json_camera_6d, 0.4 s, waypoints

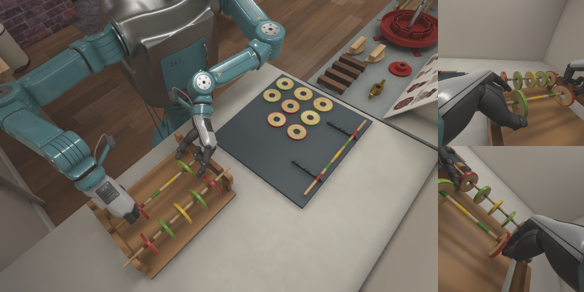R -216 169 675, 7 55 83, 71 56 -43, 0, tips 15 37 125, 16 55 126, 6 44 67. L -82 50 743, -50 83 24, -71 -56 43, 47, tips 15 -4 125, 15 -89 126, 6 -44 69. Base. Camera 742, -7 -56 -83
{"right": {"position": [-0.216, 0.169, 0.675], "rotation": [0.703, -0.618, 0.351, 0.707, 0.560, -0.431], "gripper": 0.000, "thumb": [0.015, 0.037, 0.125], "index": [0.016, 0.055, 0.126], "middle": [0.006, 0.044, 0.067]}, "left": {"position": [-0.082, 0.050, 0.743], "rotation": [-0.492, -0.042, -0.870, -0.711, -0.557, 0.429], "gripper": 0.047, "thumb": [0.015, -0.004, 0.125], "index": [0.015, -0.089, 0.126], "middle": [0.006, -0.044, 0.069]}, "base": [0.000, 0.000, 0.000]}

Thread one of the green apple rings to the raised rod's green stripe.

{"right": {"position": [-0.215, 0.168, 0.676], "rotation": [0.703, -0.618, 0.351, 0.707, 0.560, -0.431], "gripper": 0.000, "thumb": [0.016, 0.044, 0.123], "index": [0.017, 0.048, 0.124], "middle": [0.006, 0.044, 0.067]}, "left": {"position": [-0.077, 0.036, 0.733], "rotation": [-0.495, -0.016, -0.869, -0.720, -0.551, 0.421], "gripper": 0.048, "thumb": [0.015, -0.004, 0.125], "index": [0.015, -0.090, 0.126], "middle": [0.006, -0.044, 0.073]}, "base": [0.000, 0.000, 0.000]}
